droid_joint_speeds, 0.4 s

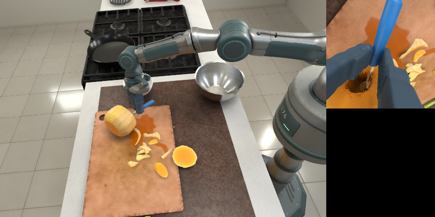R joints 13 79 31 15 74 -47, 782 -108 998, -2 26 -97, -49 84 23, 14. Torso joints 375. Camera 693 546 1792, -1 -63 -77, -100 8 -4

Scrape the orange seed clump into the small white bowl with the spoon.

[0.01, -0.01, -0.02, 0.07, 0.05, 0.17, 1.00, 0.000]
